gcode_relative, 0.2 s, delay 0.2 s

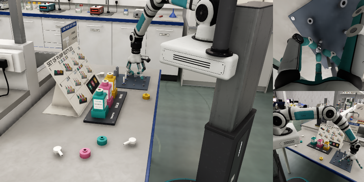R 652 -250 19, 0 0 -100, 72 69 0, 24, tips 0 -20 133, 113 -37 129, 12 16 133, -12 17 132, -112 -36 130. Base. Camera -357 1007 633, 56 -71 -42, -77 -63 4

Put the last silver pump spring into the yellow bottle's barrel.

G91 G1 X0.0 Y0.0 Z0.0 A0.0 B0.0 C0.0 S21.2
M100 (thumb) 0.0 1.9 0.0
M100 (middle) -0.9 -1.5 0.4
M100 (ring) 1.2 -1.3 -0.1
M100 (little) 1.0 0.7 1.1
